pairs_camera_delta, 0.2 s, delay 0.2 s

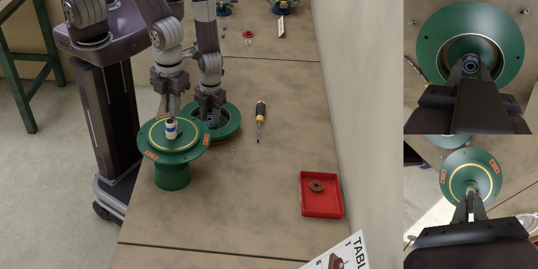R -80 -69 1102, 1 74 68, 80 41 -45, 16. L 28 -56 1392, 1 73 68, -82 -38 42, 38. Base. Camera 944, -1 -74 -67

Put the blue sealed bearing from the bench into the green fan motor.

R: position x=+0 y=-5 z=-4 rotation rx=-0.1 ry=+0.0 rz=+0.0 grip=-16 | L: position x=+0 y=+4 z=+5 rotation rx=-0.1 ry=+0.0 rz=+0.0 grip=-10 | base forward=+0 left=+0 turn_left=+0.0
